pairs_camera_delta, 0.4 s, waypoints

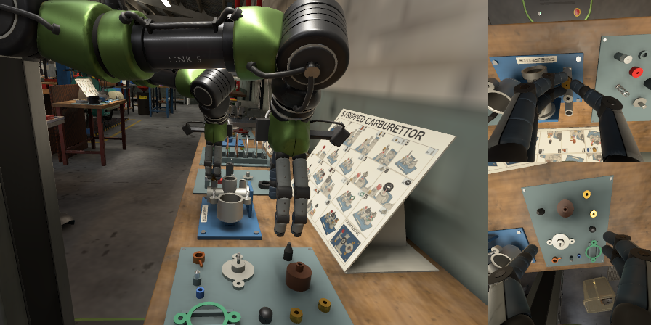R 56 67 436, -5 96 28, 7 29 -96, 99, tips 0 -59 145, 12 57 147, -12 57 147. L -78 28 753, -6 96 28, 5 -28 96, 3, tips 0 9 145, 12 -11 146, -12 -11 145. Base. Camera 331, 6 -96 -28

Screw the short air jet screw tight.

R: position x=+0 y=+0 z=+0 grip=+1 thumb thumb_x=+0 thumb_y=+0 thumb_z=+0 index index_x=+0 index_y=+0 index_z=-1 middle middle_x=+0 middle_y=+0 middle_z=-1 | L: position x=+3 y=+1 z=-2 rotation rx=-3.3 ry=+54.6 rz=+16.1 grip=-3 thumb thumb_x=+0 thumb_y=-11 thumb_z=-5 index index_x=+0 index_y=+8 index_z=-2 middle middle_x=+0 middle_y=+5 middle_z=-2 | base forward=+0 left=+0 turn_left=+0.0
